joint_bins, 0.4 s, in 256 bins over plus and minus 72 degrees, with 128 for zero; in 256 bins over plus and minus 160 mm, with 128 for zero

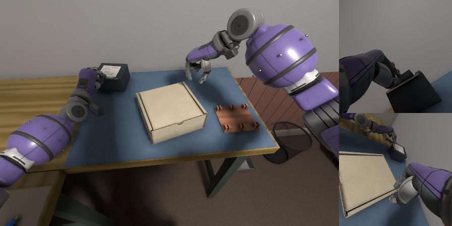R joints 68 39 -40 90 71 -79 -19, 542 -163 165, 4 -3 -100, 61 79 0, 13, tips 15 27 124, 15 66 125, 7 43 74, -10 40 66. L joints 51 35 -50 68 -95 -20 147, 686 204 106, 85 -18 -50, -49 10 -87, 0, tips 15 -39 124, 25 -49 125, 7 -50 125, -10 -41 61. Torso joints 524. Base. Camera 99 -10 494, 66 -9 -75, -13 -99 0

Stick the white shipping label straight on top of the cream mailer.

128 128 128 128 128 128 128 35 128 128 128 128 128 128 128 128 128 128 128 128 130 126 134 130 139 136 114 0 128 128 128 128 128 128 128 128 128 128 127 126 128 128 128 128
